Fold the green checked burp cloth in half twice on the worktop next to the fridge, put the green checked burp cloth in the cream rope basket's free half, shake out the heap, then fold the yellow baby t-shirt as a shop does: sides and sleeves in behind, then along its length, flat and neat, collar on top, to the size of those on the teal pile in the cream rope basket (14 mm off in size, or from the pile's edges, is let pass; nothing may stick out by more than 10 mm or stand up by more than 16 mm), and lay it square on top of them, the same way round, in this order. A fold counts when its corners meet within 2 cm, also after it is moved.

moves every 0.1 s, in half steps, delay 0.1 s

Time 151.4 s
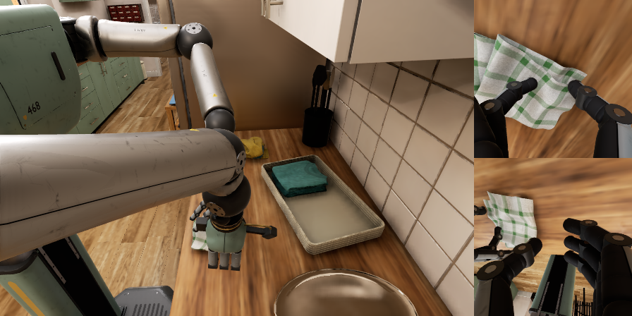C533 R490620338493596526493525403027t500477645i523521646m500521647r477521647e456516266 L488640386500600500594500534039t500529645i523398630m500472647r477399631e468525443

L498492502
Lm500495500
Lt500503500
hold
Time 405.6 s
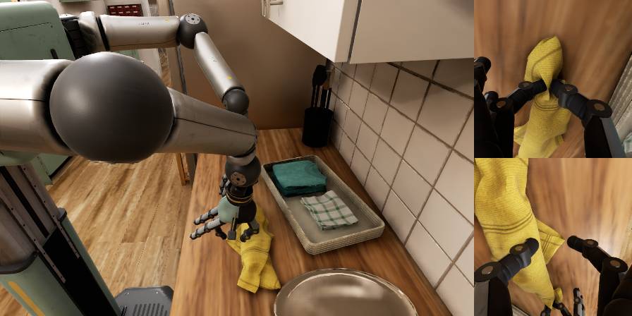C533 R492635361486599506401485505035t500473645i523602629m500525646r477603629e471519302 L502640415505600493597496523000t500505644i523422645m500488646r477422645e462522467

R469520546499490510500
R474522537499492508500
R484524522499494508500
R495524507
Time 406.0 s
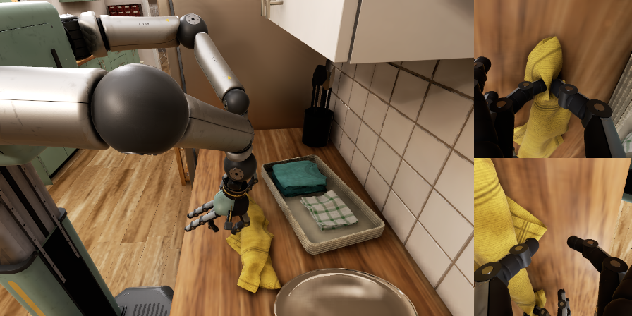C533 R486639371478597504403478499035t500473645i523602629m500525646r477603629e472523313 L502640416505600493597496523000t500505644i523422645m500488646r477422645e462522467

R500520500500498502500
R502516498
hold
hold
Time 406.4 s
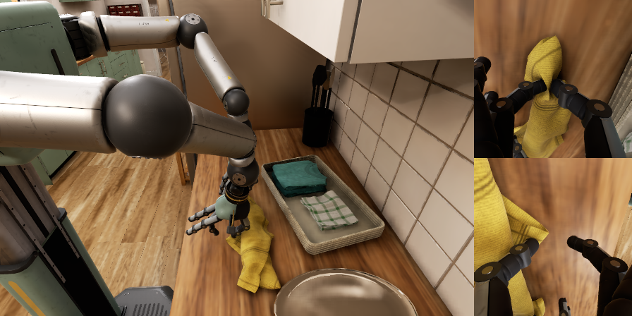C533 R486644371476597504403476497035t500473645i523602629m500525646r477603629e472527317 L502640415505600493597496523000t500505644i523422645m500488646r477422645e462522467

R498498500
hold
R498500498
R498504498
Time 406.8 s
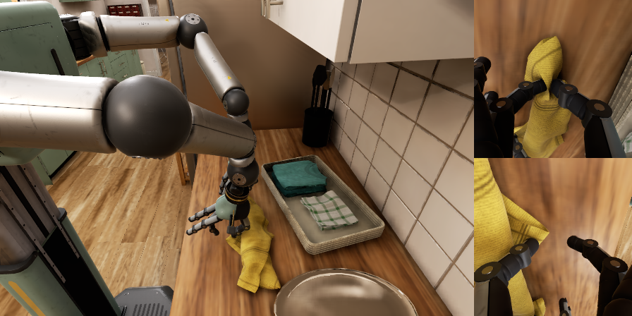C533 R486644371476597504403476497035t500473645i523602629m500525646r477603629e472527317 L502640415505600493597496523000t500505644i523422645m500488646r477422645e462522467

R498508498
R496510498
R496512498
R496508498
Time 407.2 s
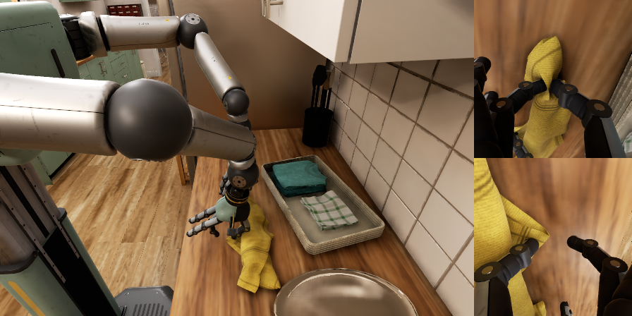C533 R487646371476597504403476497034t500474645i523602629m500525646r477603629e472529317 L502640415505600493597496523000t500505644i523422645m500488646r477422645e462522467

hold
R494504497t500499501
R494502499
R484502500
R474500503t500498501
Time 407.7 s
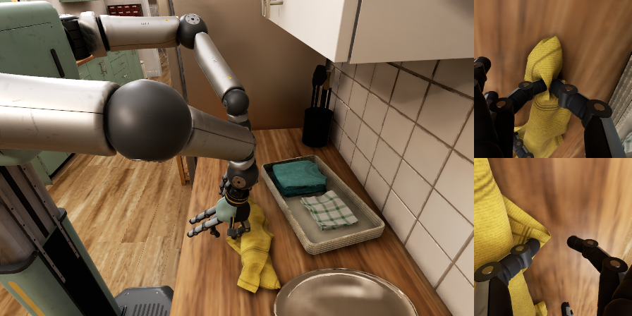C533 R487646371477597504403477497033t500475644i523602629m500525646r477603629e472529317 L502640415505600493597496523000t500505644i523422645m500488646r477422645e462522467

R470498503
R470498503t500498501
R472498503t500498501
R472498505
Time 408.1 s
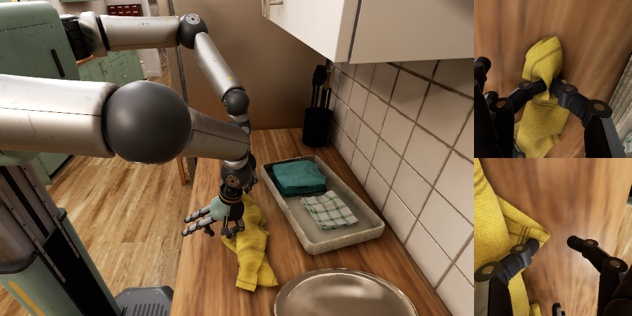C533 R482645372477597504403477497034t500474645i523602629m500525646r477603629e472529316 L502640415505600493597496523000t500505644i523422645m500488646r477422645e462522467

R472498505t500499501
R472496505
R472498505
R474498503t500501500
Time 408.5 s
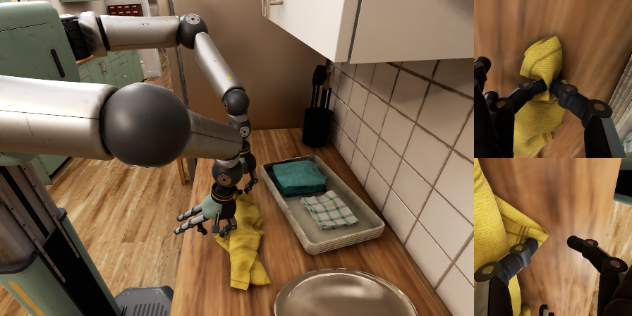C533 R477645374476597504403476497036t500472646i523602629m500525646r477603629e472529315 L502640415505600493597496523000t500505644i523422645m500488646r477422645e462522467

R474498503
R474498505
R474498505t500502499
R472498505
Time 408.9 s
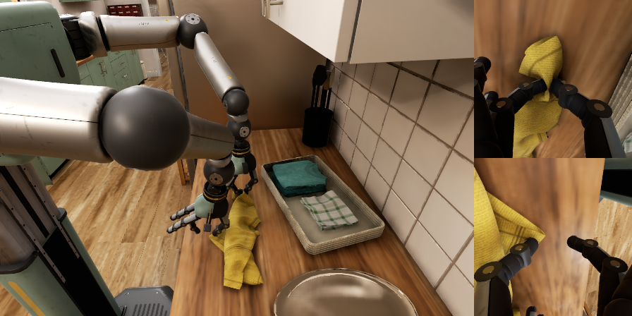C533 R471645375476597504403476497035t500473646i523602629m500525646r477603629e472530314 L502640415505600493597496523000t500505644i523422645m500488646r477422645e462522467

R474500505
R472502505
R472502505
R472502505
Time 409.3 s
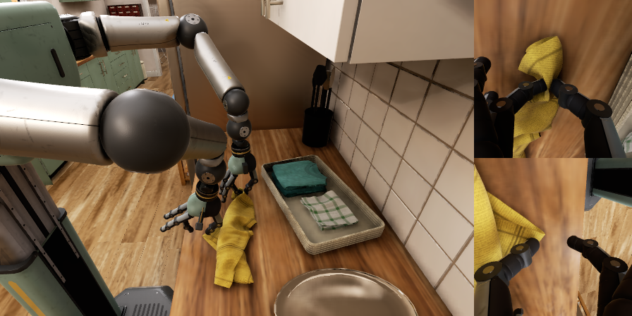C533 R466645376476597504403476497034t500474645i523602629m500525646r477603629e472530314 L502640415505600493597496523000t500505644i523422645m500488646r477422645e462522467

R472502505
R474500503t500499500
R484498502
hold
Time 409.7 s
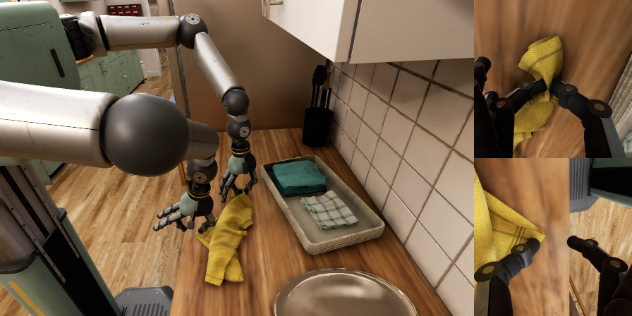C533 R461645377476597504403476497033t500474645i523602629m500525646r477603629e472532314 L502640415505600493597496523000t500505644i523422645m500488646r477422645e462522467

hold
R498500498
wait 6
R498496498500502498500t500501500m500499500
R500492498498506498500t500505500m500495500
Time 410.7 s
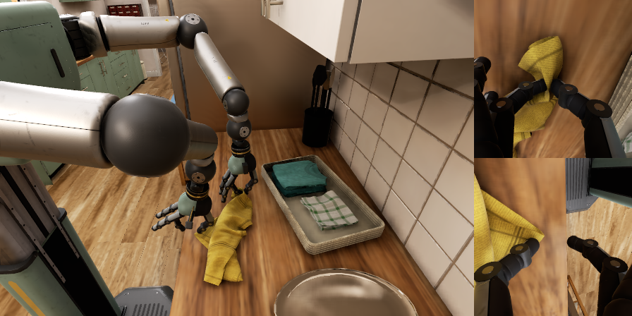C533 R460645377476597504403476497034t500474645i523602629m500525646r477603629e472532314 L502640415505600493597496523000t500505644i523422645m500488646r477422645e462522467

R504486498498510496500
R506482499495514494500t500505500m500495500
R508486497495520492500t500502499i500500501m500497499
R510492497495524490500t500507498i500497503m500489497r500498502
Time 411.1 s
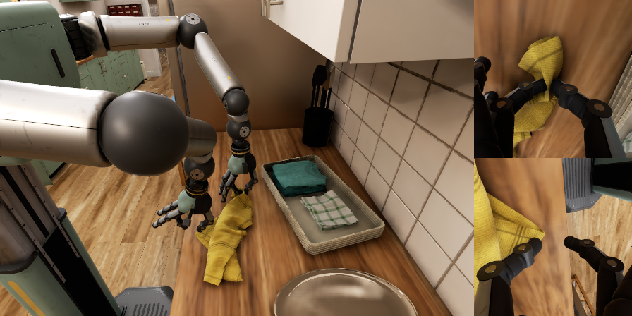C533 R462643377479598503402479505025t500478645i523602629m500521646r477603629e472530313 L502640415505600493597496523000t500505644i523422645m500488646r477422645e462522467

R514496497495526490500t500501500i500500501m500499500r500500499
R516498496495528489500t500505499i500498501m500493498r500499501
R518500496495530489500t500498501i500502498m500504502r500502498
R518500496495530489500
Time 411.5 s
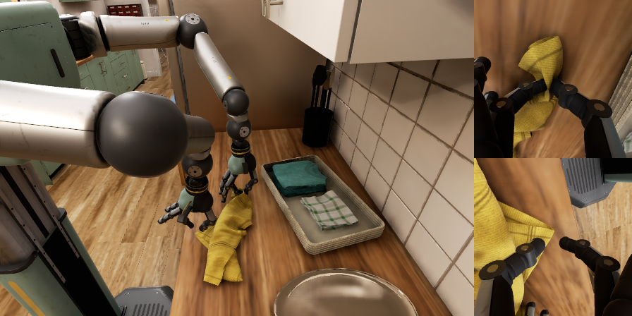C533 R465642377487599503404487524017t500481644i523601631m500515645r477600631e472530312 L502640415505600493597496523000t500505644i523422645m500488646r477422645e462522467

R516502496495530487500
R514502498497528488500
R510502499497524490500
R506504499497518492500
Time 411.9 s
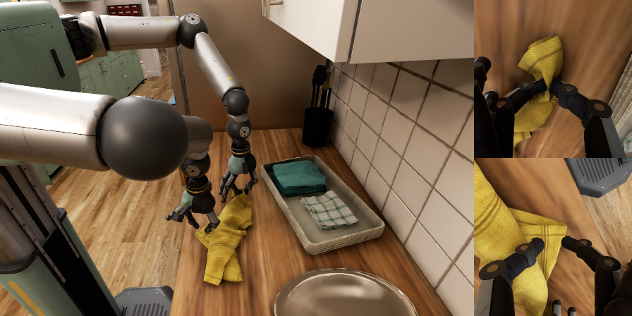C533 R469643376496600501411496546021t500480645i523603629m500518647r477601631e472532312 L502640415505600493597496523000t500505644i523422645m500488646r477422645e462522467

R502508500
R502512498500502498500
R500508498
hold
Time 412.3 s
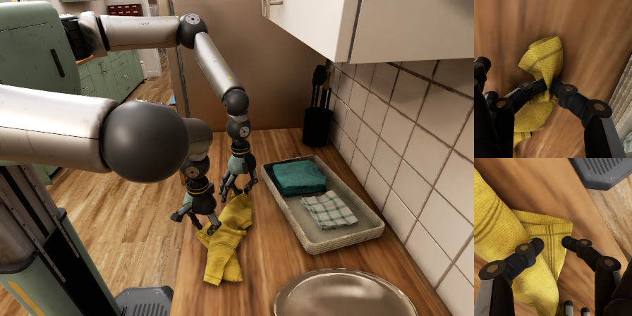C533 R470644376500600500415500553021t500480645i523603629m500518647r477601631e471533313 L502640415505600493597496523000t500505644i523422645m500488646r477422645e462522467

R496498500500500500500
hold
hold
hold
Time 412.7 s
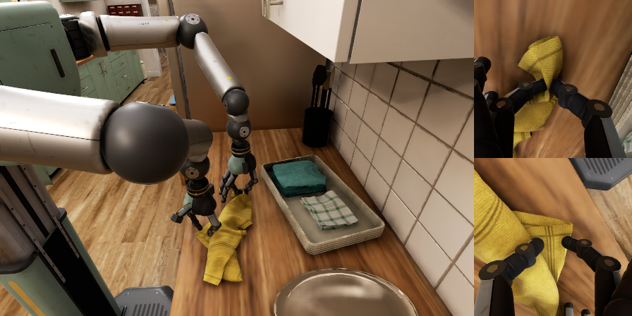C533 R470645376500600500415500553021t500480645i523603629m500518647r477601631e471534314 L502640415505600493597496523000t500505644i523422645m500488646r477422645e462522467

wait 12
R496504498
R494510497
R494514497
R496514498
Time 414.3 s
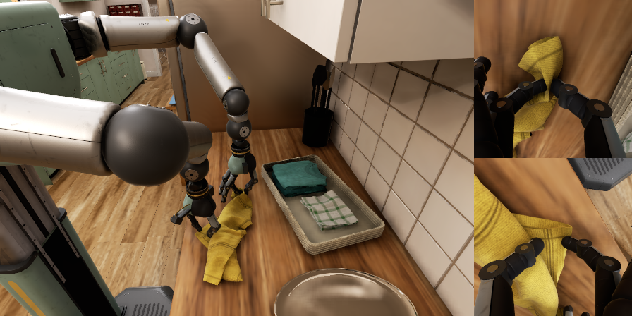C533 R470646376500600500415500553021t500480645i523603629m500518647r477601631e471535314 L502640415505600493597496523000t500505644i523422645m500488646r477422645e462522467

R498510498
Rm500501500
R498506498
R498504498
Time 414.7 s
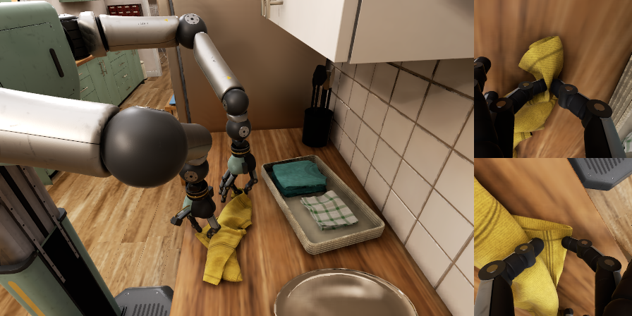C533 R470647376500600500415500553021t500480644i523603629m500518646r477601631e471535314 L502640415506600493597496523000t500505644i523422645m500488646r477422645e462522467

Rt500499501m500501501
R498502498r500502498
Rt500503501m500497501
Rt500504500m500496500
Rt500504500m500495500
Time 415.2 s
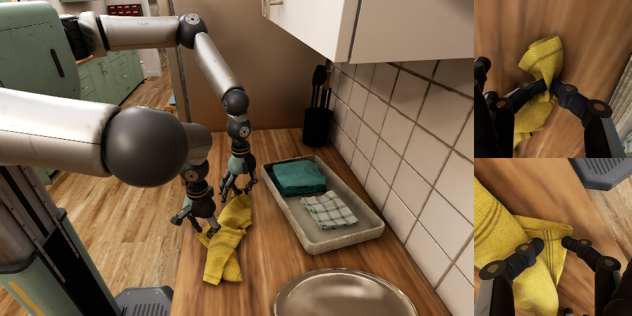C533 R470647376500600500415500553021t500480645i523603629m500518647r477601631e471535314 L502640415505600493597496523000t500505644i523422645m500488646r477422645e462522467

R496502498t500505500m500495500
Rt500505500m500495500
Rm500495500
Rt500505500m500495500
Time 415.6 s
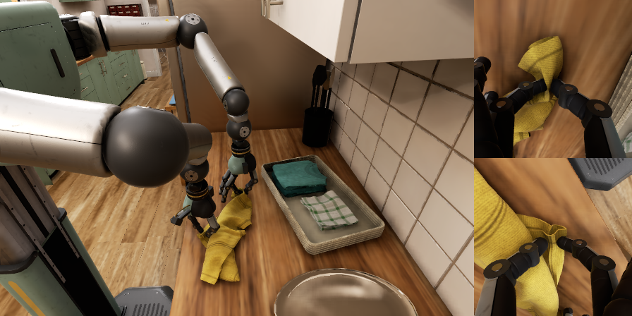C533 R470647376500600500415500553009t500485645i523603629m500512647r477601631e471535314 L502640415505600493597496523000t500505644i523422645m500488646r477422645e462522467

Rt500505500m500495500
Rm500495500
R498504498t500505500m500495500
Rt500505500m500495500
R498502498t500501500m500497500
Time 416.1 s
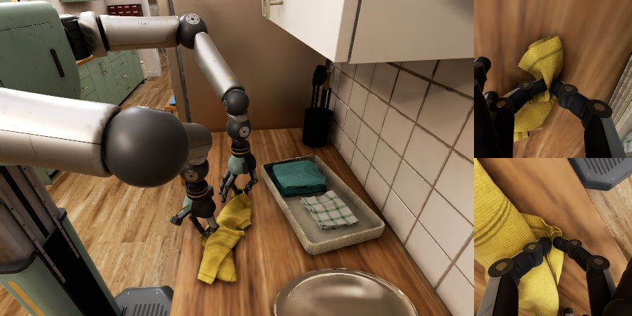C533 R470647376500600500415500553000t500489645i523603629m500507647r477601631e471535314 L502640415506600493597496523000t500505644i523422645m500488646r477422645e462522467

Rt500506498i500499501m500490496r500501499
Rt500513494i500494505m500481490r500498501
Rt500518491m500474485r500495504
R496502498i500494505r500494505
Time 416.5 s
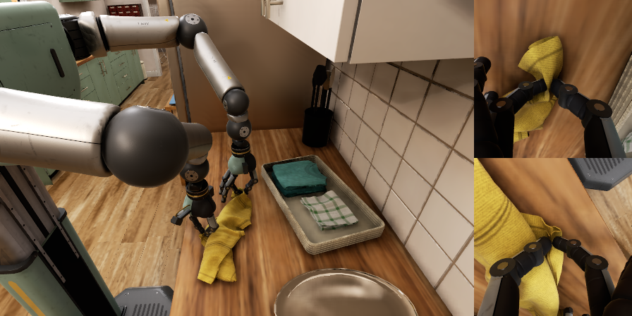C533 R470647376500600500415500553000t500489646i523600631m500507647r477598633e471535314 L502640415505600493597496523000t500505644i523422645m500488646r477422645e462522467

Ri500494505r500495504
Ri500494505r500496502
Ri500493505r500497502
Ri500494504r500498501
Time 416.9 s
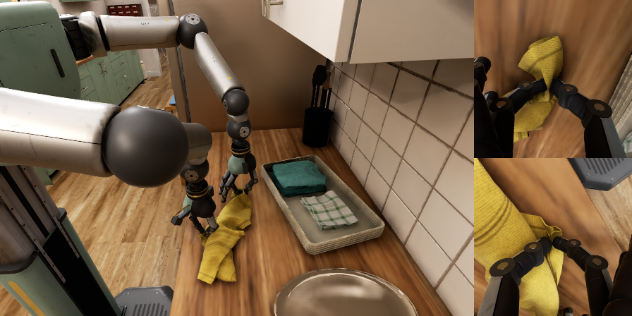C533 R470647376500600500415500553000t500490645i523594637m500507647r477590639e471535314 L502640415505600493597496523000t500505644i523422645m500488646r477422645e462522467

Rr500495503
Ri500496503
R498504498i500496503r500495503
Ri500497502r500496502
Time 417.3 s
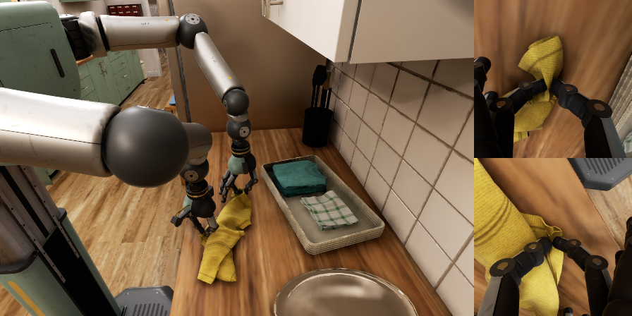C533 R470647376500600500415500553000t500490645i523588641m500507647r477586642e471535314 L502640415505600493597496523000t500505644i523422645m500488646r477422645e462522467

R496502498i500501499
Rr500498501
Rr500497501
hold
hold
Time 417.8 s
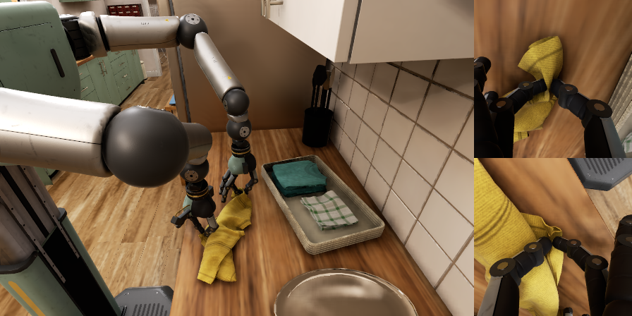C533 R470647376500600500415500553000t500490645i523584643m500507647r477580644e471535314 L502640415505600493597496523000t500505644i523422645m500488646r477422645e462522467

Rr500497501
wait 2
R496492496 L498488498
R496480496 L498476498
R496468496 L498468500
R494464497 L498466500
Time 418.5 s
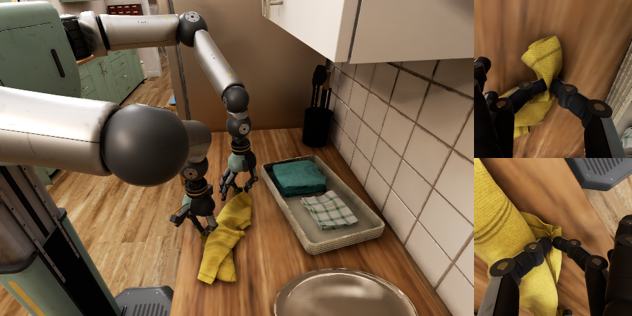C533 R469644376500600500415500553000t500490645i523584643m500507647r477578645e471534313 L502637415506600493597496523000t500505644i523422645m500488646r477422645e462520467

R494468497 L498470500
R496474498 L498476500
R498484498 L498486498
hold
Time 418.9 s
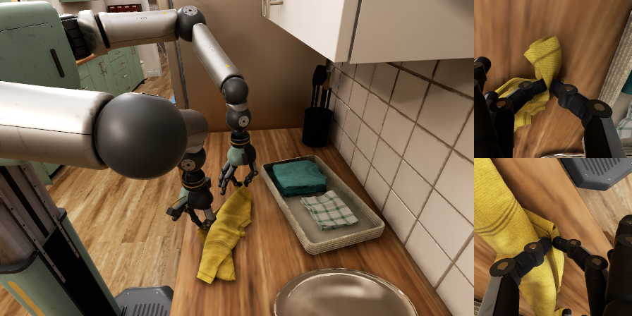C533 R469638376500600500415500553000t500490645i523584643m500507647r477578645e472530311 L502631416506600493597496523000t500505644i523422645m500488646r477422645e462517469

L498498498
hold
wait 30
R496492498 L498492498
R496484496500502500500 L498484498500498498500
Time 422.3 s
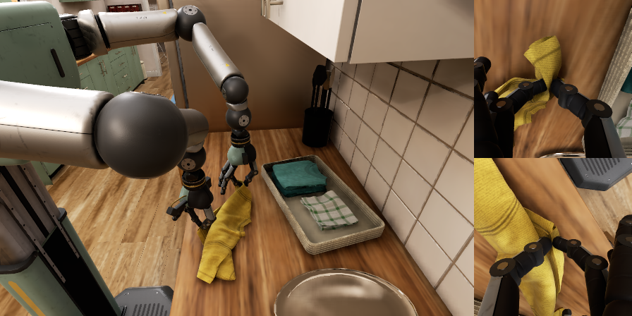C533 R469638376500600500415500553000t500490645i523584643m500507647r477578645e472530311 L502631416505600493597496523000t500505644i523422645m500488646r477422645e461516469

R495474494500504500500 L500472496500496496500
R493466493502506500500 L500464496500494496500
R493456491502508500500 L499454494497492494500
R493448487502508500500 L501444490495490494500
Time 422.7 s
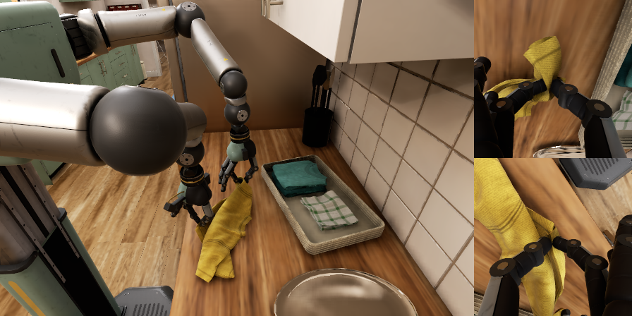C533 R468633375500600501416500555000t500490645i523584643m500507647r477578645e472527309 L503626415508599493596494526000t500505644i523422645m500488646r477422645e461513471

R492442483502508500500 L500438484495490494500e491466511
R492440481502510500500 L500436482497490492500e492462505
R490442479502510502500e497454474 L500436478497490492500e498480496
R491444477502510502500e494436479 L500436478497490494500e494470501
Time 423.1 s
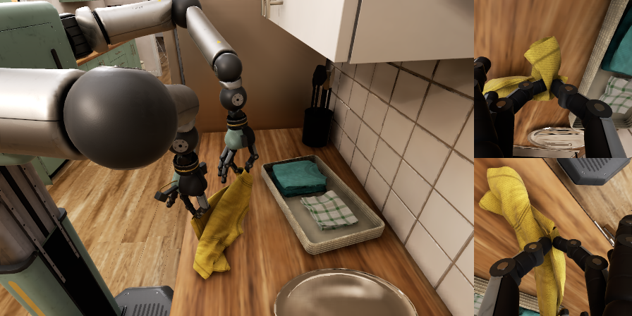C533 R467621372500600502420499561000t500490645i523584643m500507647r477578645e472521303 L503613412514599490594490533000t500505644i523422645m500488646r477422645e458506474

R491442477502510500500e491440475 L499436476495490492500
R489444477502510500500e489460471 L499438474495490492500
R491444475502510502500e486460465 L499438474497490492500
R491446473502510502500e482444468 L501438472497490494500
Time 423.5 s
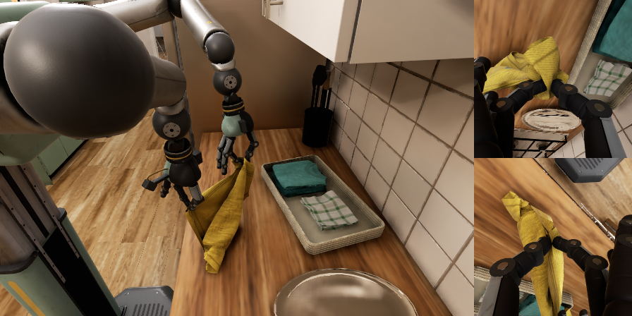C533 R466609367501600504425498566000t500490645i523584643m500507647r477578645e470509297 L504600407520597488590487541000t500505644i523422645m500488645r477422645e457500474

R493448471502510502500e480448466 L501438468495490492500
R493450469502510502500e478462460 L498442466495492492500
R491450469504510500500 L500442462495492492500
R490450465504510500500 L501440456495492492500
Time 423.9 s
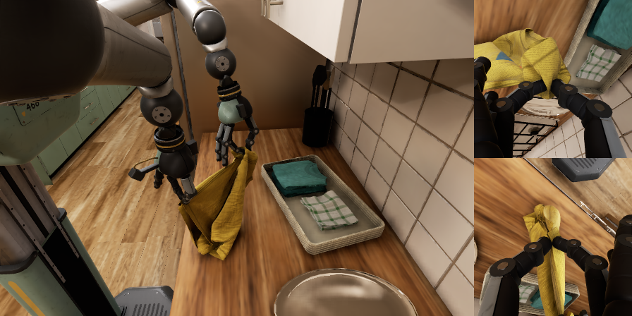C533 R464598361500600506430495572000t500490645i523584643m500507647r477578645e465498289 L504587401526596487587483547000t500505644i523422645m500488645r477422645e456493473

R492450461504510502500 L501440452493492491500
R491452459504510502500 L498442448493492491500
R491454457504512502500 L500442446495492490500
R491454457504512500500 L500444442495492492500
